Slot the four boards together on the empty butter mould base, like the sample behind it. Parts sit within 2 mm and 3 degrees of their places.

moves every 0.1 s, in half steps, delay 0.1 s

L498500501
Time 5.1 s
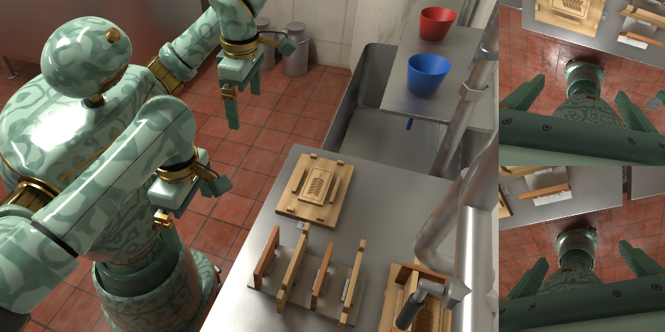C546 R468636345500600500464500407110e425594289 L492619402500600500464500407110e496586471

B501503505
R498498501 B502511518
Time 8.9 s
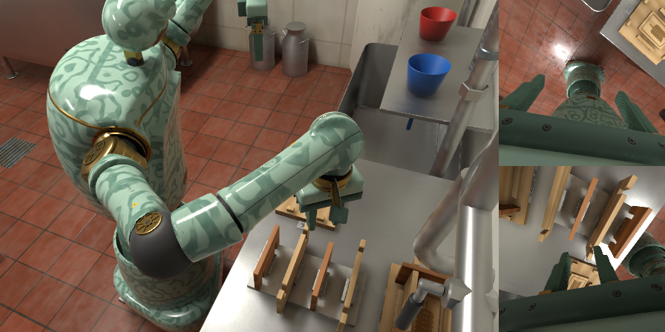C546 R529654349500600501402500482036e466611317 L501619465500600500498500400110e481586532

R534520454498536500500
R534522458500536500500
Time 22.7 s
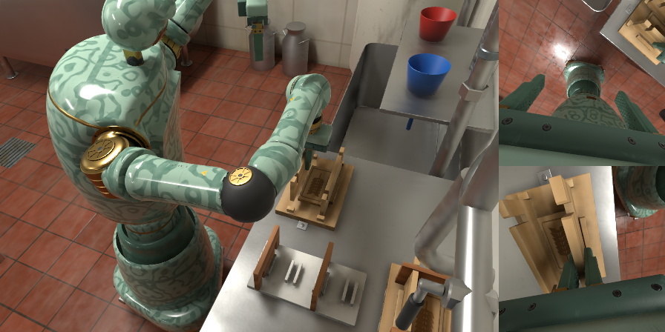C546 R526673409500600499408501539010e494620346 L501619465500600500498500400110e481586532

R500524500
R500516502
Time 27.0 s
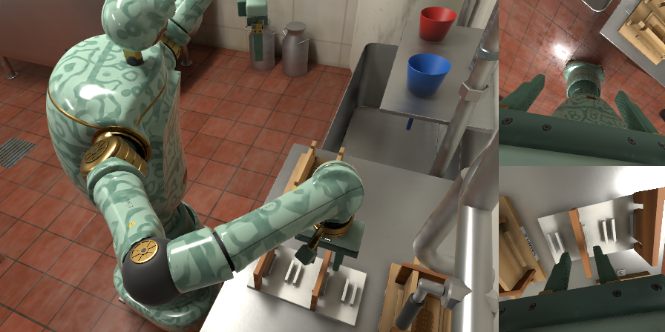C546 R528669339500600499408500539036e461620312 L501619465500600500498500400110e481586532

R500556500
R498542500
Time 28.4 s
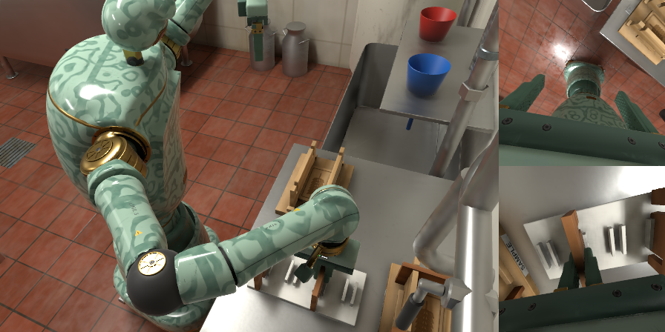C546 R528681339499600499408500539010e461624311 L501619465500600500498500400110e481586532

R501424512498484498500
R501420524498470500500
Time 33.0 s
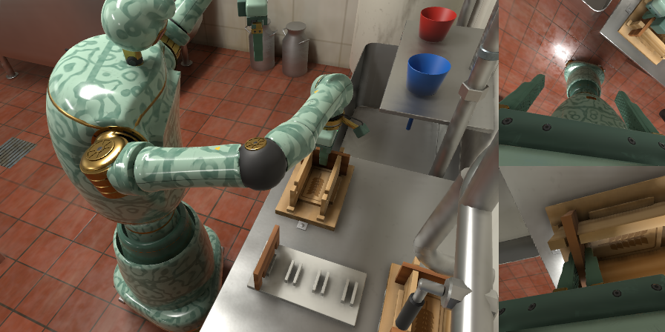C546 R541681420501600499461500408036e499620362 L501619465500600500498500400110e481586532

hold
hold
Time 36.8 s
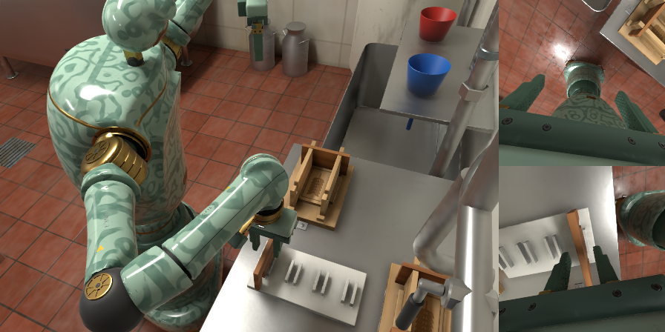C546 R500677351500600499408500539036e446628305 L501619465500600500498500400110e481586532

R498528500
R498512500
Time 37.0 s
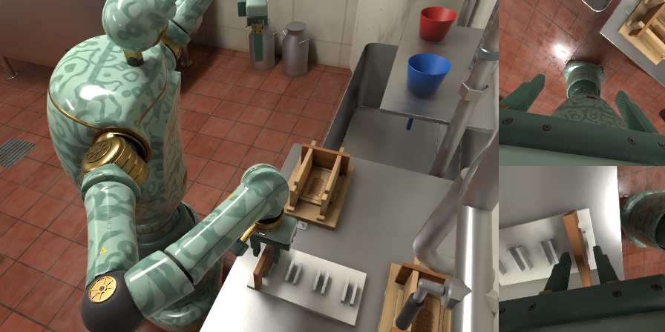C546 R500680351500600499408500539036e446628305 L501619465500600500498500400110e481586532

hold
hold
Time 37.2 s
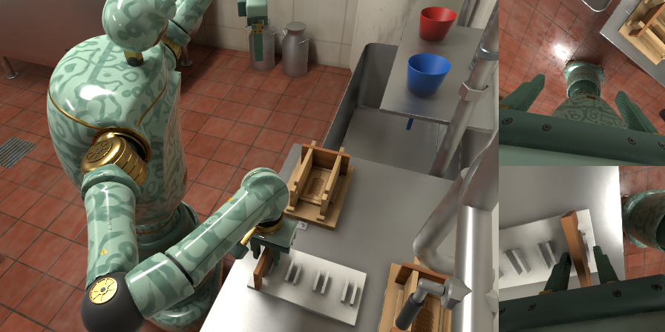C546 R500682351500600499408500539036e446629304 L501619465500600500498500400110e481586532

R500498500500500500464
hold
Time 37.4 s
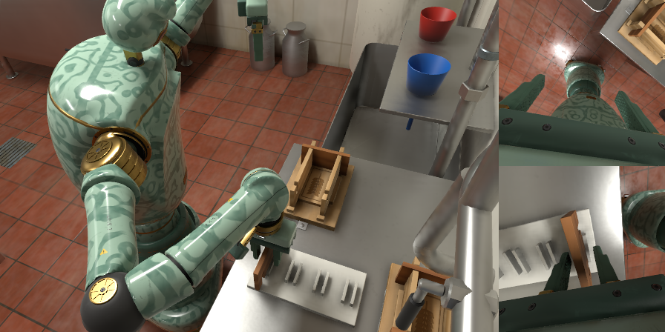C546 R500682351500600499408500539036e446629304 L501619465500600500498500400110e481586532

hold
hold
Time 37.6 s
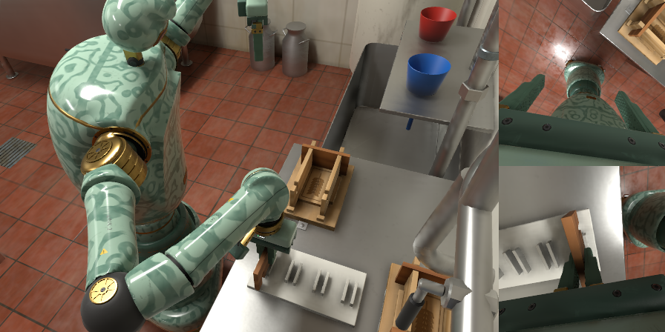C546 R500682351500600499408500539010e446629304 L501619465500600500498500400110e481586532

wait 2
R498474500
R498452502500498500500
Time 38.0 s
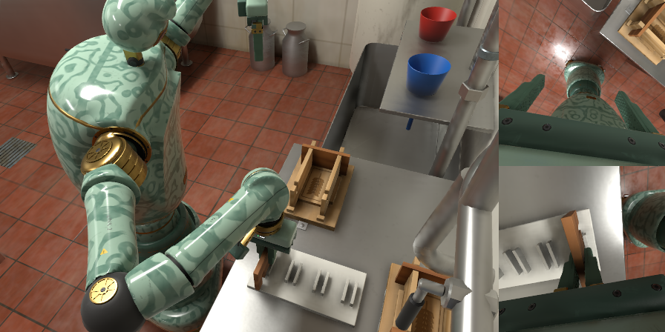C546 R500682351500600499408500539010e446629304 L501619465500600500498500400110e481587532

R500442504500486500500
R502442504500470500500
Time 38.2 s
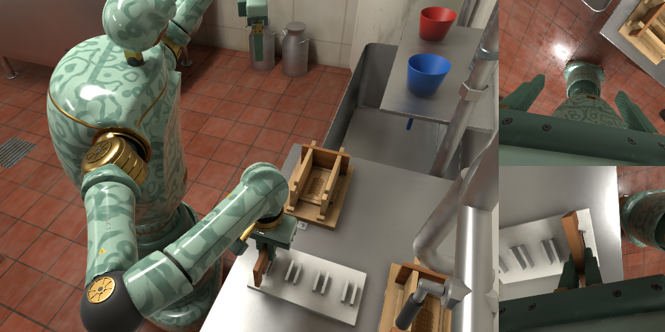C546 R500676351500600499407500537010e446627305 L501619465500600500498500400110e481586532

R504442508500464500500e510472508
R509444514500462500500e517468511
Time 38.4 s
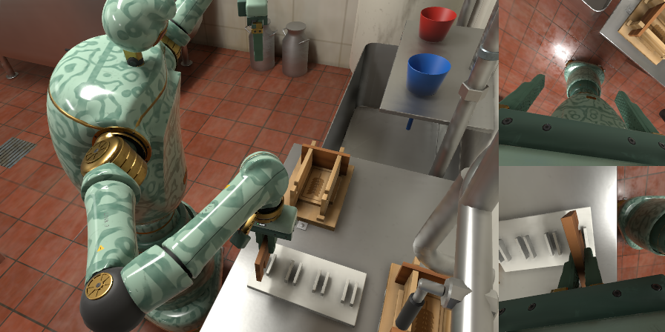C546 R501669351500600499403500525010e447624305 L501619465500600500498500400110e481586532

R513448519498462500500e525470513
R517454525498462500500e527470515
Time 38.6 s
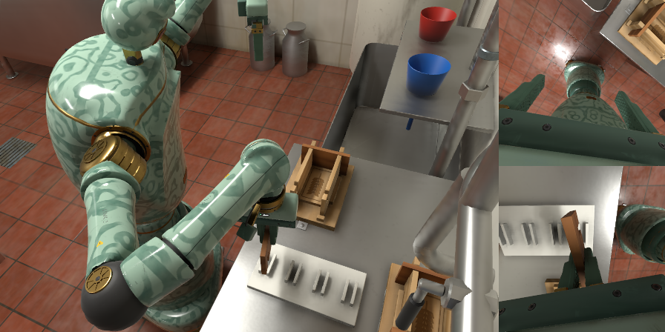C546 R502664353500600499401500511010e450621307 L501619465500600500498500400110e481587532

R521460531500462500500
R524466537500462500500
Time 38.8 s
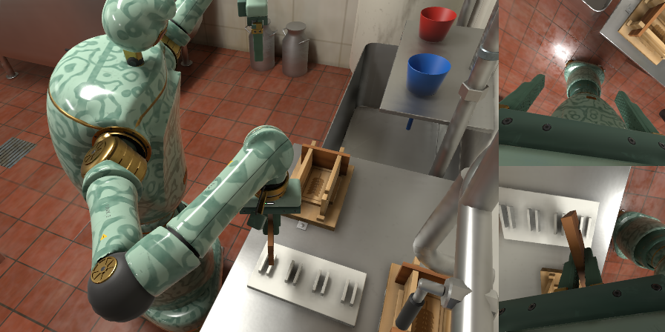C546 R504660355501600499400501500010e452619308 L501619465500600500498500400110e481587532

R526474541500462500500
R530480545500462500500
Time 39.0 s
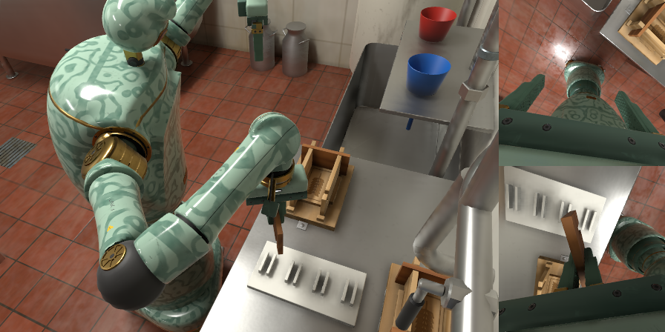C546 R507655360500600499402500482010e458614312 L501619465500600500498500400110e481586532

R530488545500464500500
R532492547502462500500
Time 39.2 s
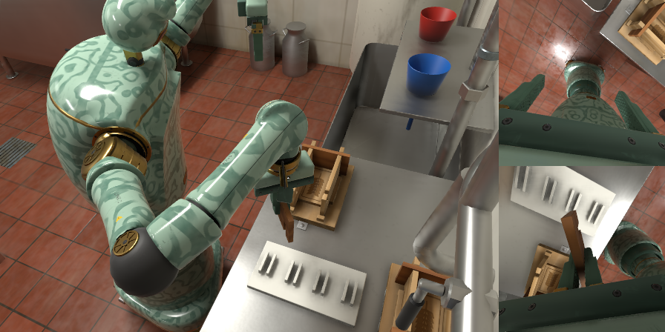C546 R510654365500600499405500468010e463611315 L501619465500600500498500400110e481586532

R532496547502462500500
R530498547500462500500
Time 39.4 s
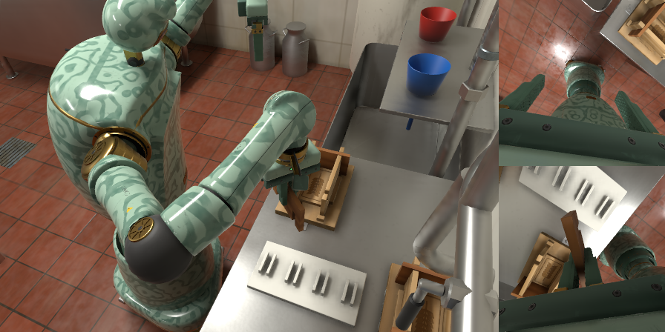C546 R514653370500600499411500455010e467610319 L501619465500600500498500400110e481586532

R530500547500464498500
R530500547500464498500
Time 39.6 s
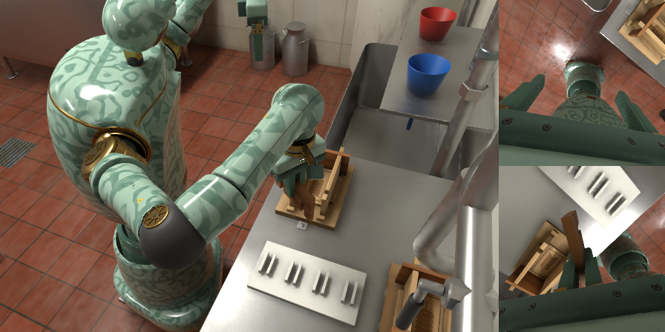C546 R518653375500600499418500443010e472609323 L501619465500600500498500400110e481586532

R532502547500462500500
R532504547500462500500
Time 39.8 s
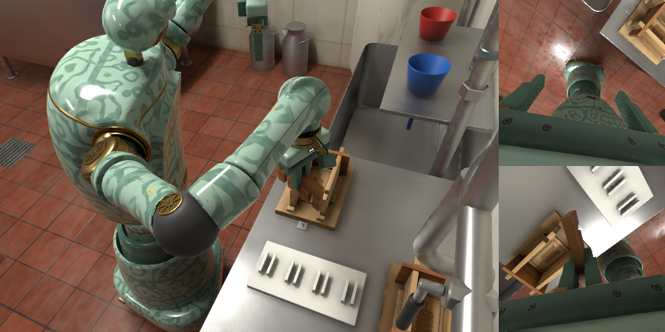C546 R521653380501600499427500432010e476607327 L501619465500600500498500400110e481586532

R530508545502462498500
R526514541502462498500
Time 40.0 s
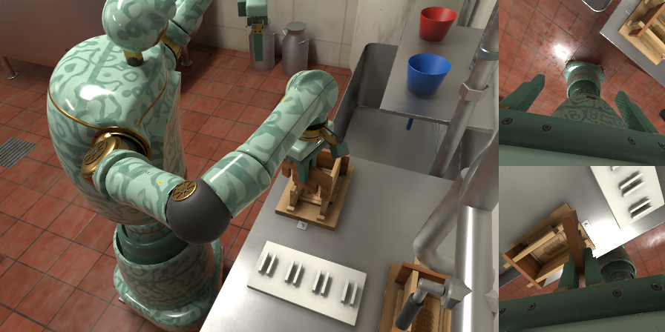C546 R525654385501600499437500422010e480607331 L501619465500600500498500400110e481586532

R517520525500464500500
R506524508500466500500
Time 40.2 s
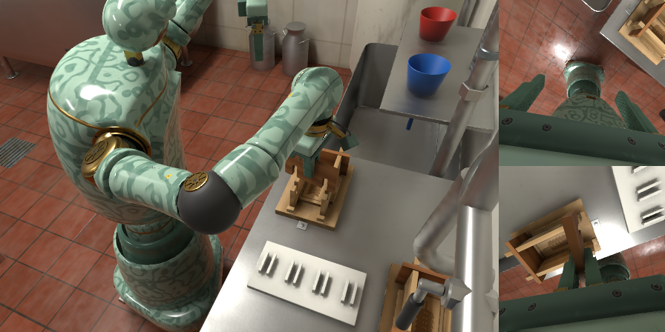C546 R527655388501600500446500416010e481607333 L501619465500600500498500400110e481586532

R500518500500478498500
hold
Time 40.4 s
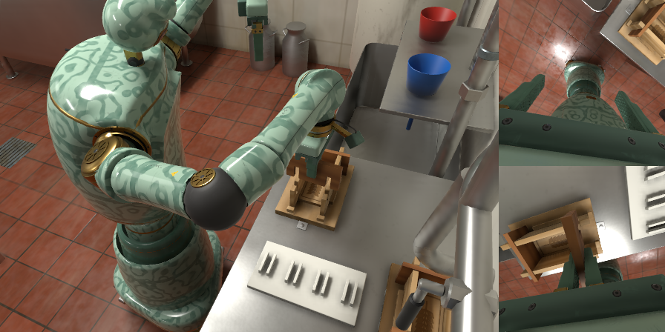C546 R528658389501600500458500409010e482608334 L501619466500600500498500400110e481586532

R498498500500500500500
hold
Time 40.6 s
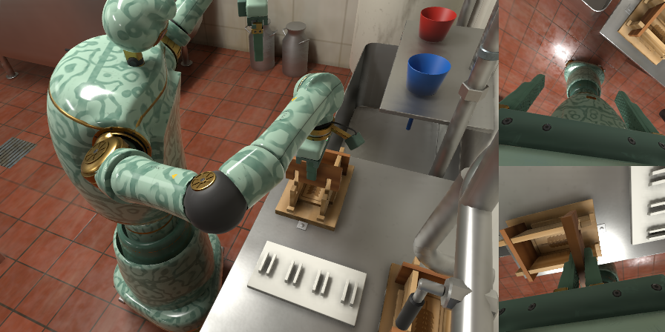C546 R528659389502600500461500408010e482609334 L501619465500600500498500400110e481586532

R498500500
R496510500
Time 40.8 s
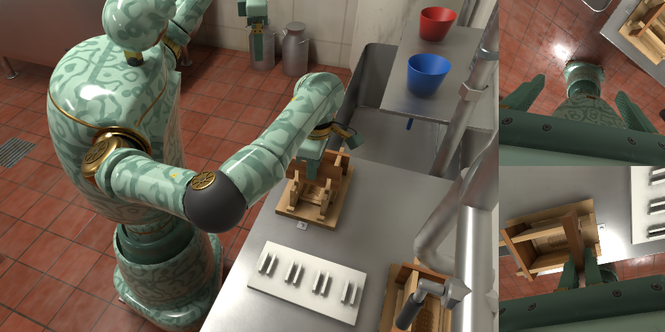C546 R528659389501600500461500408010e482609334 L501619465500600500498500400110e481586532

R496520502500500502500
R496528502
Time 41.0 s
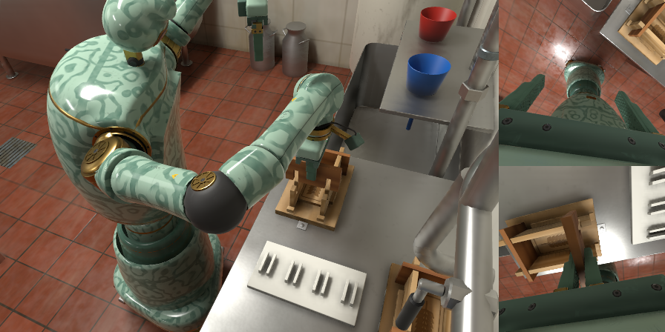C546 R528660389501600500461500408010e482609333 L501619465500600500498500400110e481586532

R498532502
R498538500
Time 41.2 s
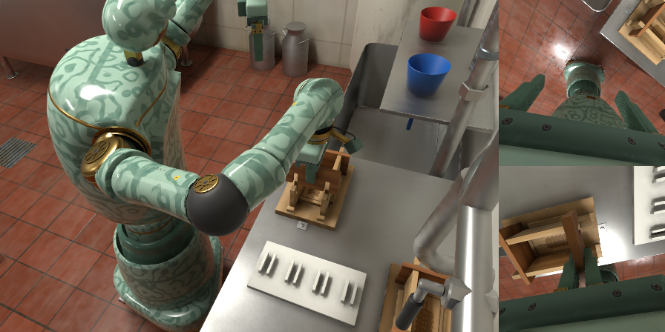C546 R528663390500600500461500408010e483611333 L501619465500600500498500400110e481586532

R498540500
R500536500
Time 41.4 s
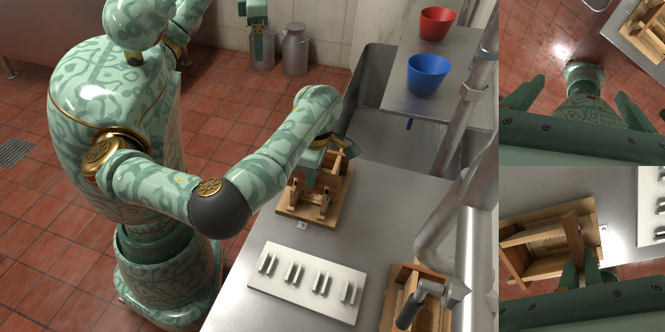C546 R528669390500600500461500408010e484614333 L501619465500600500498500400110e481586532

R500532500
R498534500
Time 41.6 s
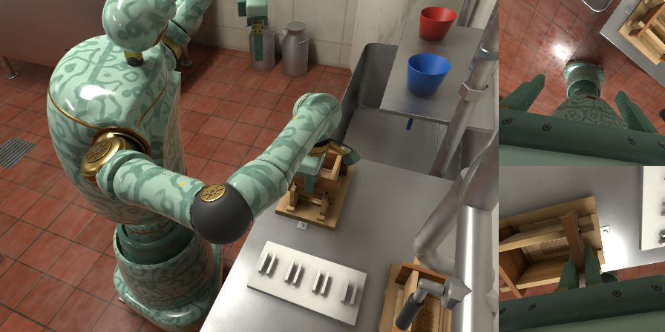C546 R528672390500600500461500408010e484616332 L501619465500600500498500400110e481586532

R498536500
R500532500
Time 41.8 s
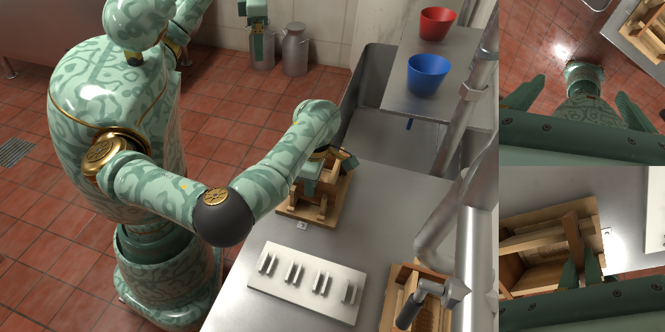C546 R528676390500600500461500408010e485618332 L501619465500600500498500400110e481586532

R500524500
R498512500
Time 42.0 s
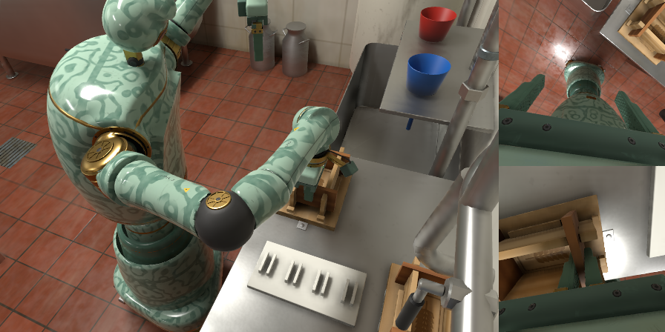C546 R528680390500600500461500408010e485620332 L501619465500600500498500400110e481586532

hold
hold
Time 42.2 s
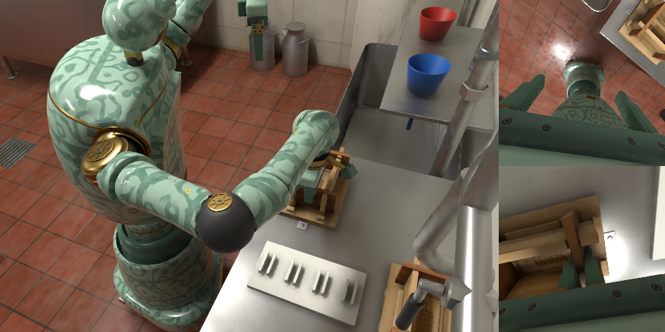C546 R528681390500600500461500408010e485620332 L501619465500600500498500400110e481586532

R498502500500500500526
hold
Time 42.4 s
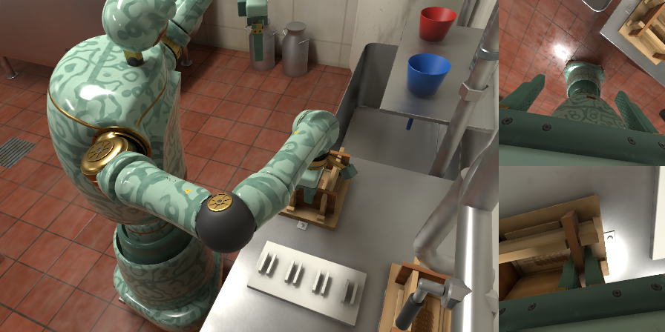C546 R528681390500600500461500408011e485620332 L501619465500600500498500400110e481586532

hold
hold
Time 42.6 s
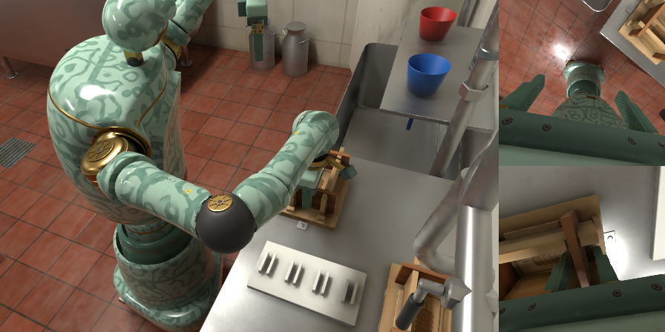C546 R528681390500600500461500408036e485620332 L501619465500600500498500400110e481587532

hold
hold
R500470500
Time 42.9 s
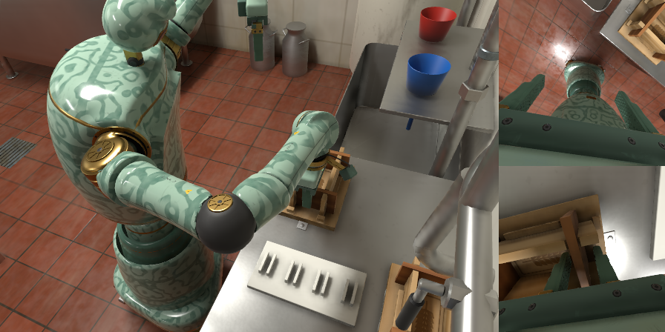C546 R528681390500600500461500408036e485620332 L501619465500600500498500400110e481586532

R498442500
R494418500
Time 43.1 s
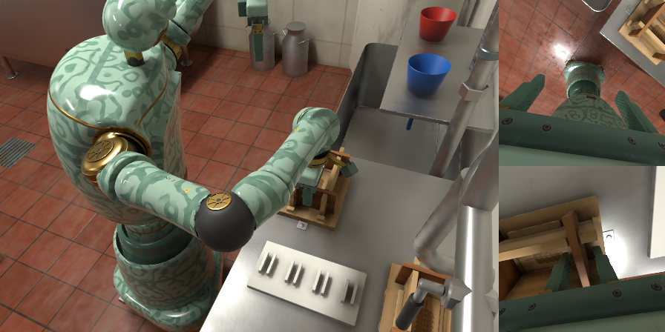C546 R528675390500600500461500408036e484617332 L501619465500600500498500400110e481586532

R490406500
R472406501
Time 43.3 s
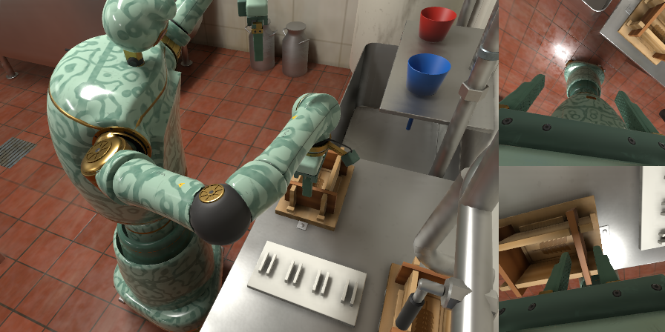C546 R527668390501600500461500408036e484615332 L501619465500600500498500400110e481586532

R452418500
R442440501
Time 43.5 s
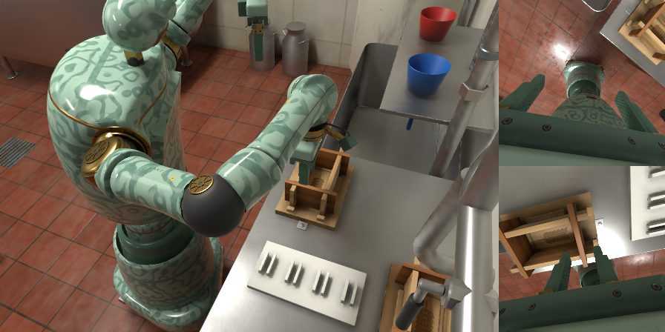C546 R524658390501600500461500408036e482609332 L501619466500600500498500400110e481586532

R444462501
R466484500
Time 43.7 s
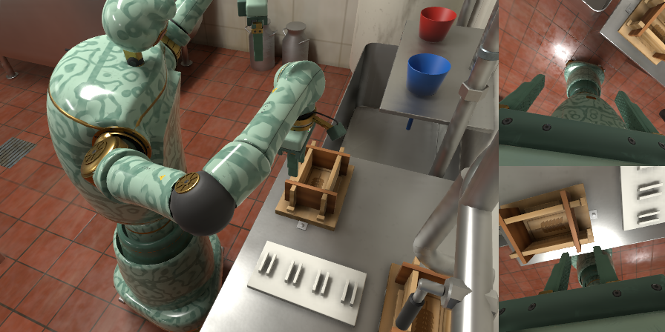C546 R516651390501600500461500408036e477605330 L501619465500600500498500400110e481586532

R488496501
hold
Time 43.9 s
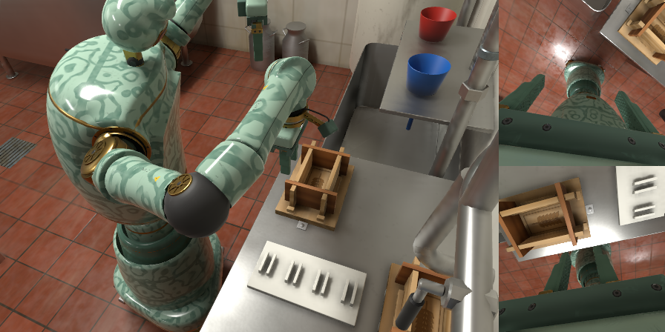C546 R515651390501600500461500408036e477605329 L501619465500600500498500400110e481586532

hold
hold
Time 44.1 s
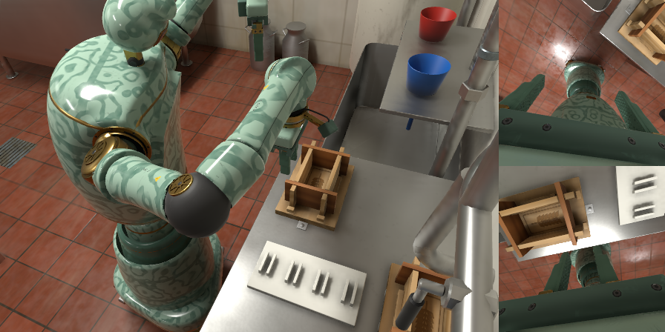C546 R515651390500600500461500408036e477605329 L501619465500600500498500400110e481587532

hold
hold
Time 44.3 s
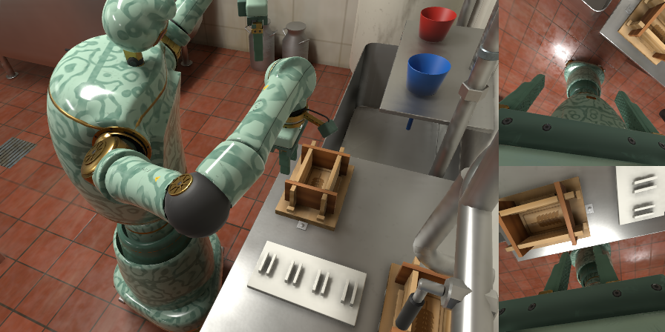C546 R515651390500600500461500408036e477605329 L501619465500600500498500400110e481586532

hold
hold
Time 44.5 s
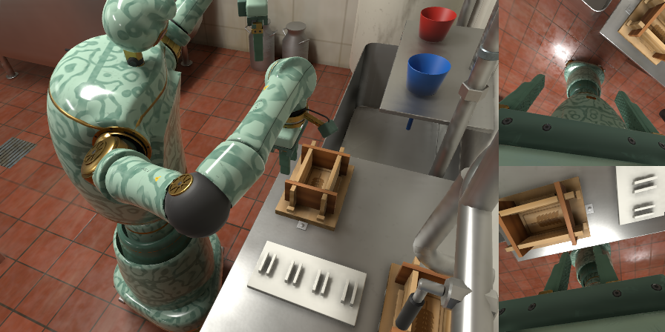C546 R515651390500600500461500408036e477605329 L501619465500600500498500400110e481586532

hold
hold
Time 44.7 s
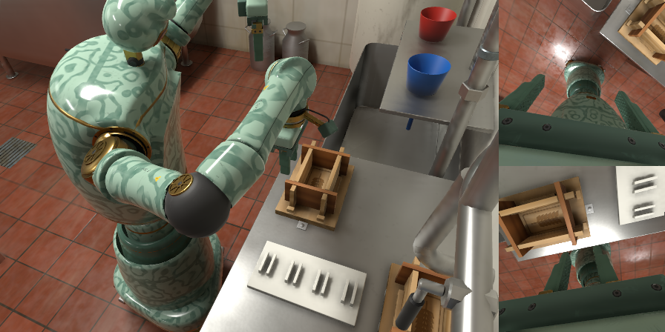C546 R515651390500600500461500408036e477605329 L501619465500600500498500400110e481586532

done
